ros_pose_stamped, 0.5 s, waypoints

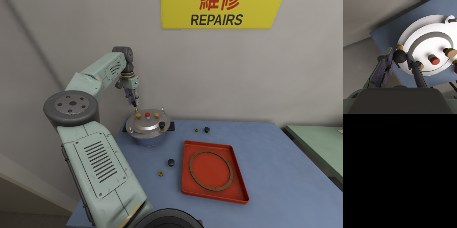R 827 186 210, 0 -1 -100, -50 -87 1, 32. Base. Camera 243 -4 561, 79 -4 -61, -5 -100 0
pose: {position: {x: 0.8267, y: 0.1858, z: 0.2103}, orientation: {x: 0.966, y: -0.257, z: 0.000, w: 0.003}}
gripper: {position: 0.0319}
base: {forward: 0.0000, left: 0.0000, turn_left: 0.000}

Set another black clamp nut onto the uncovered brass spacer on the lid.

pose: {position: {x: 0.8263, y: 0.1852, z: 0.2047}, orientation: {x: 0.967, y: -0.256, z: 0.002, w: 0.001}}
gripper: {position: 0.0227}
base: {forward: -0.0001, left: 0.0000, turn_left: 0.000}
